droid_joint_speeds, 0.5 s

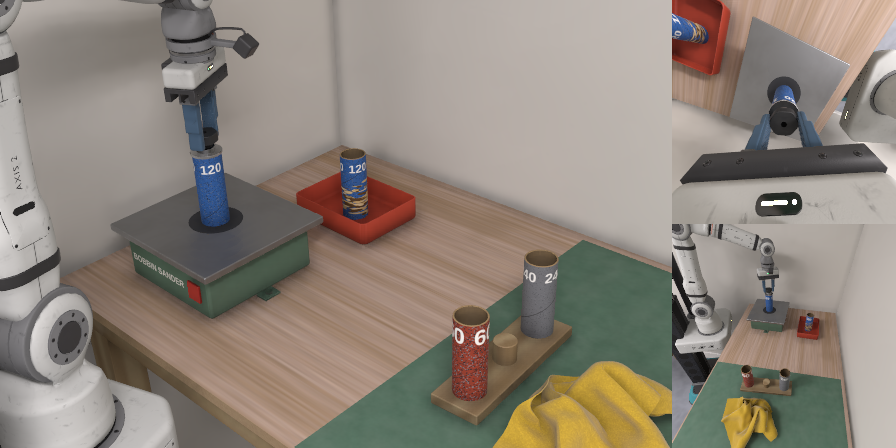R joints 0 -2 113 0 70 80, 443 -1 232, 0 1 -100, -99 -16 0, 38. Torso joints 378. Camera -553 -755 773, 76 42 -50, 45 -89 -6

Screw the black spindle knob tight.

[0.00, 0.00, 0.00, 0.00, 0.01, 1.96, 0.75, 0.000]
